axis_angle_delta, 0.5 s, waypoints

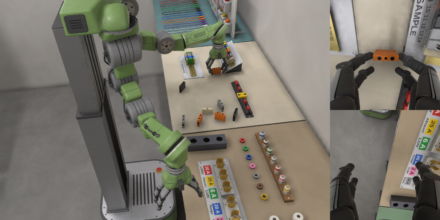R 221 -561 142, 0 0 -100, 98 22 0, 126, tips 18 -74 147, 18 74 147, -18 74 147, -18 -74 147. L 543 312 40, -1 0 -100, 100 4 -1, 51, tips 18 35 147, 18 -32 147, -18 -33 147, -18 32 147. Base. Camera 190 -1174 1057, 2 76 -65, 99 -8 -7

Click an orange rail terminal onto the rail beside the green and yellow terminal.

right position: 0.0 0.0 -0.1; rotation: -0.09 -0.05 0.99 0.7; ring: 0.0 0.0 0.0
left position: -0.1 -0.1 0.1; rotation: 0.53 -0.76 -0.38 0.8; gripper: 3.0; thumb: 0.0 -4.7 -2.3; index: 0.0 5.9 -3.9; middle: 0.0 6.0 -3.7; ring: 0.0 -5.9 -3.7
base: 0.0 0.0 0.0
